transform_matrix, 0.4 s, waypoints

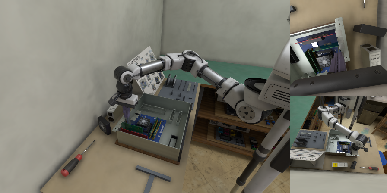R 697 297 109, 1 0 -100, 93 37 0, 0. Base. Camera 228 666 623, 56 -61 -56, -73 -68 0
matrix: -0.368 0.930 0.005 0.697 0.930 0.368 -0.004 0.297 -0.006 0.004 -1.000 0.109; gripper: 0.000
base: 0.000 0.000 0.000

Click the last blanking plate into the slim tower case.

matrix: -0.489 0.873 0.002 0.704 0.873 0.489 0.000 0.299 0.000 0.002 -1.000 0.107
